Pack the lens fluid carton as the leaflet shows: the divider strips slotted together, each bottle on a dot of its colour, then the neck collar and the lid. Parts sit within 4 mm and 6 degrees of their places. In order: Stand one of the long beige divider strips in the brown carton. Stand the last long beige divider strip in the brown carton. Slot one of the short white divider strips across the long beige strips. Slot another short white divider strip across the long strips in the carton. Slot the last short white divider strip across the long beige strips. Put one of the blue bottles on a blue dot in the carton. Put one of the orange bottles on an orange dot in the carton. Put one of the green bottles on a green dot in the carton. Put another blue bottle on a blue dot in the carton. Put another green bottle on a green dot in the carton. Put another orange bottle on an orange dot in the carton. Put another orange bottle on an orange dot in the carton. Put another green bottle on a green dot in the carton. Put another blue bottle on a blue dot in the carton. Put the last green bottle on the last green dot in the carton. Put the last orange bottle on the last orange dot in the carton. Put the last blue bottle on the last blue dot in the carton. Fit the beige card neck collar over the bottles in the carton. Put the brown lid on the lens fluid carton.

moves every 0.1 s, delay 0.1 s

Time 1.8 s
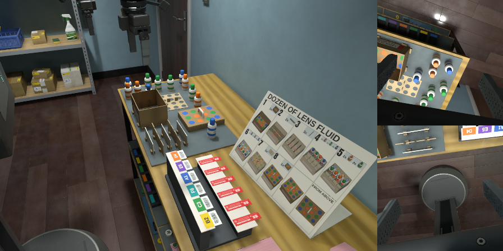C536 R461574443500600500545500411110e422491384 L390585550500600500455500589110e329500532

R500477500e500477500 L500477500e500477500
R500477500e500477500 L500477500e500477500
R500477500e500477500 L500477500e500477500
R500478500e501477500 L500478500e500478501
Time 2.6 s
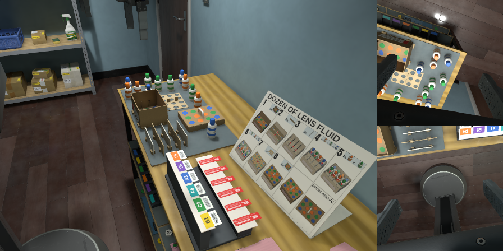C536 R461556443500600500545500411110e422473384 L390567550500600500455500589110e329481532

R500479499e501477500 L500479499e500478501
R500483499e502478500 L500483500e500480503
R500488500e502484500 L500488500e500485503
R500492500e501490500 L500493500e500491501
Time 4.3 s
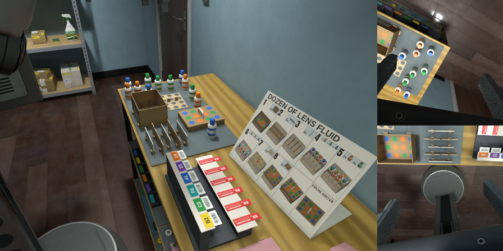C536 R473547477499600500560500420110e443461409 L384557570500600500440500580110e327470541

B526501527
B510500510
R496496489 L497495490 B501500493
B499500481
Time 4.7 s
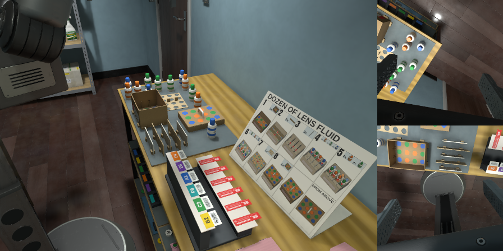C536 R476547492500600499565499424110e452461424 L381557579500600499435501576110e326470545

B500500470
R505502502 B500500459
L505503505 B500500449
R502501501 L503501502 B500500441
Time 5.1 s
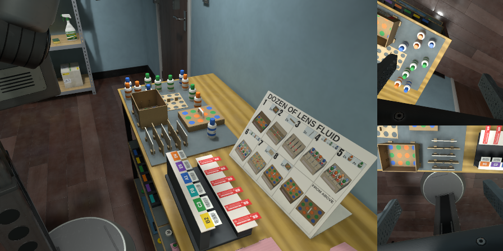C536 R482546478500600500557500418110e452461416 L396557574500600500443500582110e336470548

R499499496 B500500434
B500500427
B500500423
L501500499 B500500419
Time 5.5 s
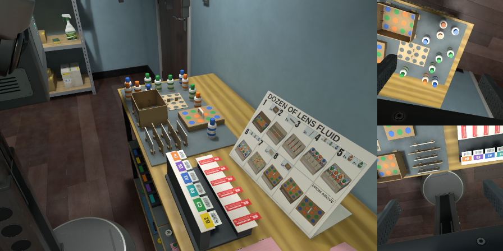C536 R491546453500600500540500408110e450461400 L426556564500600500460500592110e361470551

L502501501 B500500420
R500500501 B500500420
B500500424
B500500428
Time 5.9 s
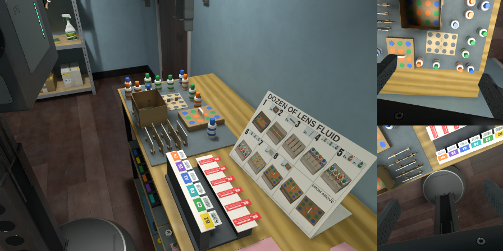C536 R495546422500600500517500401110e442461380 L459557546500600500483500599110e392470547

B500500434
B500500441
R500500502 B500500449
L499501502 B500500460
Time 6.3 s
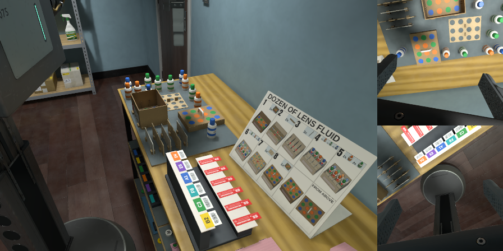C536 R493546397500600500498500400110e432461365 L481556525500600500502500600110e417470539

B500500470
R499499502 L498499502 B500500482
hold
hold
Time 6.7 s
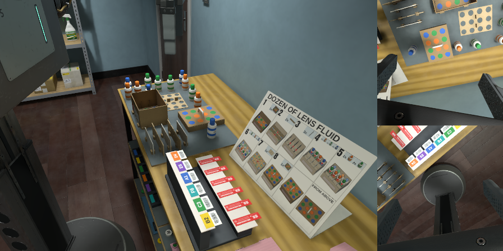C536 R491546387500600500490500400110e427461358 L488556516500600500510500600110e427470533

R500500502 L499501502
hold
hold
hold
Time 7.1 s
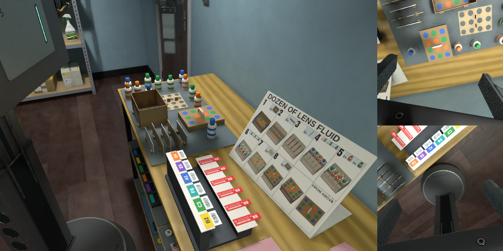C536 R491546388500600500490500400110e427461359 L488557517500600500510500600110e427470534

hold
hold
hold
hold
